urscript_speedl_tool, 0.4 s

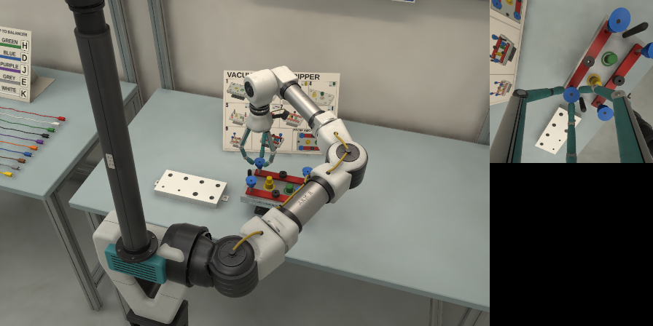R 24 1094 1181, 0 100 0, -30 0 -96, 34, tips 0 -23 199, 20 12 199, -20 12 200. Base. Camera 1246, -2 68 73, 100 2 0

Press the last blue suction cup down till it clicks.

speedl(in_tool([0.001, -0.002, -0.189, 0.00, 0.00, 0.00]), a=5)
rq_move(190)
set_thumb([0.000, -0.013, 0.003])
set_index([0.012, 0.006, 0.000])
set_middle([-0.010, 0.004, 0.000])
set_base([0.000, 0.000, 0.000])
